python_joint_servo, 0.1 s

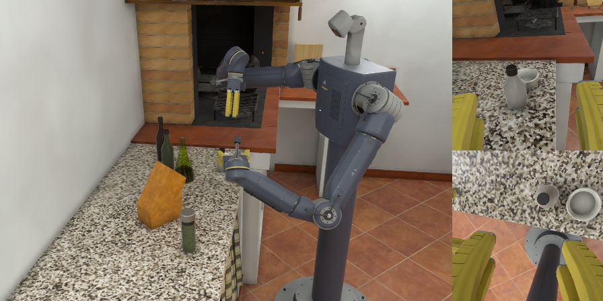R joints 71 48 -47 134 -138 134 57, 450 -214 267, 17 20 -96, -44 -86 -26, 65. L joints 34 14 -28 96 -108 99 -88, 508 -51 156, -30 -93 -20, -95 30 1, 91. Camera 1109 1441 932, -32 -85 -42, -93 36 0
right.servo_j([1.239, 0.845, -0.823, 2.330, -2.406, 2.346, 0.998])
right.gripper.move(0.065)
left.servo_j([0.598, 0.244, -0.494, 1.679, -1.879, 1.725, -1.532])
left.gripper.move(0.091)

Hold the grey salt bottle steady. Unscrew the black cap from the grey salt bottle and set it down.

right.servo_j([1.222, 0.855, -0.973, 2.328, -2.493, 2.313, 1.130])
right.gripper.move(0.064)
left.servo_j([0.638, 0.171, -0.576, 1.541, -1.911, 1.715, -1.618])
left.gripper.move(0.090)
